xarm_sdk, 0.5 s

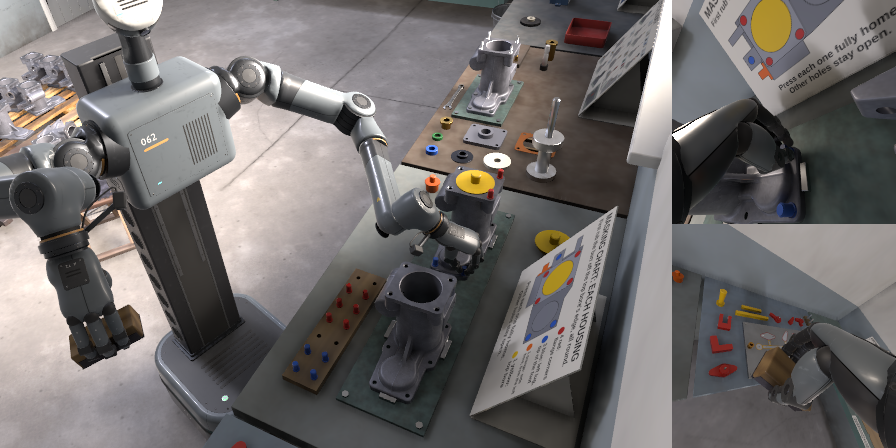R 517 -361 380, 0 -1 -100, 94 -34 0, 42, tips 16 15 124, 26 73 125, 6 73 124, -15 73 121. L 659 358 44, 2 12 -99, -79 -61 -9, 1, tips 17 -37 123, 24 -55 124, 6 -55 124, -14 -42 57. Base. Camera 1148 -451 1040, -56 48 -67, 70 71 -7
right.set_servo_cartesian([516.8, -361.1, 380.1, 179.9, 0.3, 69.9])
right.set_gripper_position(370)
right.move_thumb(16.0, 14.8, 123.6)
right.move_index(25.9, 72.9, 124.6)
right.move_middle(5.6, 73.2, 124.0)
right.move_ring(-15.0, 73.4, 120.8)
left.set_servo_cartesian([658.5, 358.1, 43.5, -174.7, 4.6, -51.6])
left.set_gripper_position(13)
left.move_thumb(16.9, -37.0, 122.7)
left.move_index(24.2, -54.6, 124.0)
left.move_middle(5.6, -55.2, 123.8)
left.move_ring(-13.5, -42.3, 56.9)
base.move(0.0, 0.0, 0.0)

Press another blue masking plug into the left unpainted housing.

right.set_servo_cartesian([518.3, -360.7, 379.4, 180.0, 0.5, 69.9])
right.set_gripper_position(237)
right.move_thumb(19.2, 49.5, 113.8)
right.move_index(23.9, 54.9, 119.7)
right.move_middle(5.6, 62.1, 120.3)
right.move_ring(-14.0, 68.7, 119.9)
left.set_servo_cartesian([658.1, 357.7, 31.8, -175.2, 4.7, -51.7])
left.set_gripper_position(0)
left.move_thumb(20.0, -59.3, 113.6)
left.move_index(23.3, -43.6, 119.4)
left.move_middle(5.6, -43.7, 118.2)
left.move_ring(-13.3, -41.5, 57.3)
